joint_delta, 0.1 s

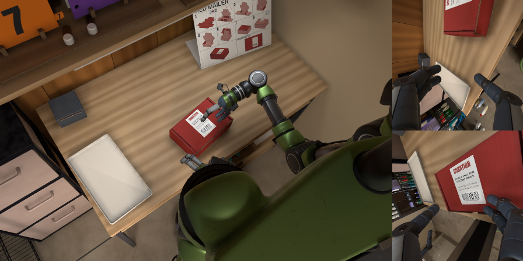R joints -1 9 84 78 -97 92, 500 -22 972, -7 61 -79, 10 -78 -61, 85, tips 0 -43 146, 12 61 144, -12 56 145. L joints -40 -29 137 -5 -105 62, 325 141 1001, 65 28 -71, -65 -28 -71, 61, tips 0 40 145, 12 -39 146, -12 -38 147. Torso joints 745. Base. Camera 20 336 2094, 36 -23 -90, -38 -92 8

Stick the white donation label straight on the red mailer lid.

R565525500508430513486t500500500i500483502m500488501 L499502505500493500501t500501500i500499500m500499500 B500500500
